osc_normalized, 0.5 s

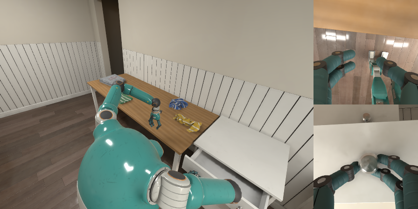R 443 -200 722, 92 -1 -40, 1 100 -1, 19, tips 0 -16 144, 12 26 147, -12 14 145. L 423 244 924, 0 -1 -100, 6 -100 1, 36, tips 0 27 145, 12 -26 146, -12 -26 147. Base. Camera -192 -343 1666, 62 58 -52, 71 -71 5

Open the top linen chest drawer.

[-0.265, 0.000, 0.000, 0.000, 0.000, 0.000, 0.93, 0.000, 0.000, 0.000, 0.000, 0.000, 0.000, 0.000, 0.000, 0.000, 0.000, 0.000, 0.000, 0.000, 0.000, 0.000, 0.43, 0.000, 0.000, 0.000, 0.000, 0.000, 0.000, 0.000, 0.000, 0.000, 0.000, 0.000, 0.000]
